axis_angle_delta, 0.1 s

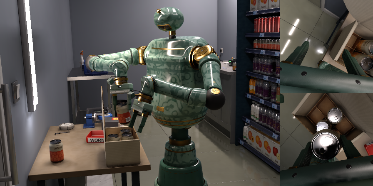R 381 -25 1042, 13 18 -98, 47 -88 -10, 64. L 459 177 997, 38 -9 -92, -23 -97 0, 81. Base. Camera 1349 1340 1417, -61 -77 -18, -78 63 -4

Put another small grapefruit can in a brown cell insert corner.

right position: 3.5 4.2 -0.6; rotation: -0.07 -0.52 -0.85 7.6; gripper: 5.4
left position: 0.0 0.0 0.0; rotation: -0.94 0.01 -0.34 0.1
base: 0.0 0.0 0.0
